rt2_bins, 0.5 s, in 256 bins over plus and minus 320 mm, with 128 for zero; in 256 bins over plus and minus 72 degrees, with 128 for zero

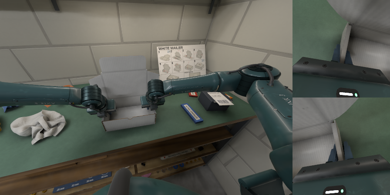R 511 -123 862, 47 -4 -88, -1 -100 4, 18. L 513 109 864, 49 -1 -87, -1 -100 0, 9. Base. Camera 114 -17 1244, 78 -16 -61, -20 -98 0

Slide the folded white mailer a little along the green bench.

0 128 129 129 130 128 128 214 128 128 128 128 128 128 255 128 128 128
